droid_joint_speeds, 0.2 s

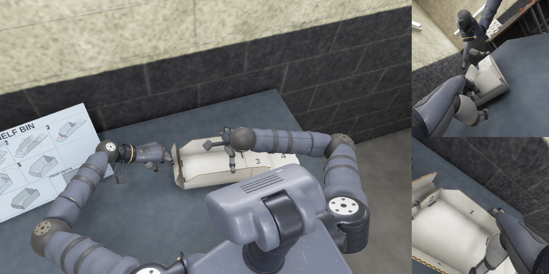R joints 62 39 -70 120 40 -97 80, 492 -127 75, -10 2 -99, 98 -18 -10, 96, tips 14 -37 105, 21 130 107, 4 131 108, -12 131 104, -31 125 83. L joints 69 43 -82 81 136 -57 -81, 530 94 60, -3 -39 -92, 8 92 -39, 17, tips 15 -23 124, 16 -66 124, 6 -44 74, -10 -40 65, -21 -39 59. Torso joints 642. Camera -96 170 1069, 56 -20 -80, -34 -94 0

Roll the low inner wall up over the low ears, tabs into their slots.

[0.00, 0.00, 0.00, 0.00, 0.00, 0.00, 0.00, 0.00, 0.000, 0.000, 0.000, 0.000, 0.000, 0.000, 0.000, 0.000, 0.000, 0.000, 0.000, 0.000, 0.000, 0.000, 0.000, -0.09, -0.03, 0.11, -0.02, 0.12, 0.00, -0.08, 0.89, -0.008, 0.040, 0.009, -0.008, -0.050, 0.012, 0.000, 0.000, 0.012, 0.000, 0.000, 0.013, 0.000, -0.002, 0.005, 0.000]
